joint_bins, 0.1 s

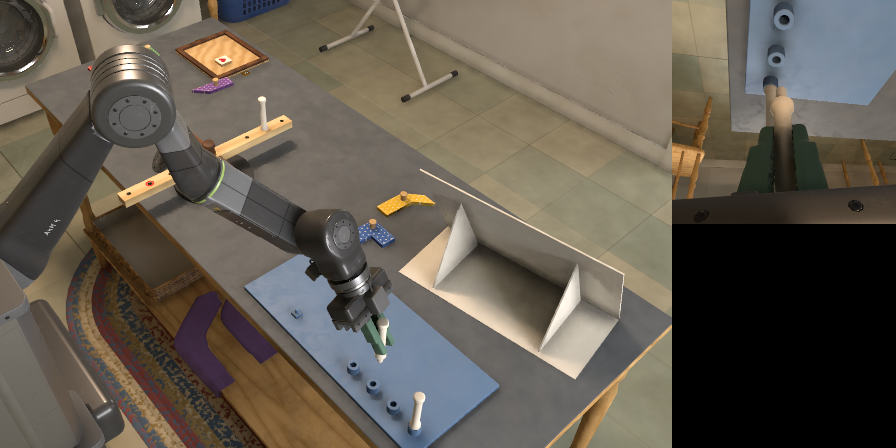R joints 114 54 83 -47 31 89, -320 -524 176, -48 -13 -87, 27 -96 0, 13. Torso joints 541. Camera -813 -10 1128, 56 -46 -69, -64 -77 0

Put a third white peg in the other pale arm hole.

120 123 137 124 129 140 0 128
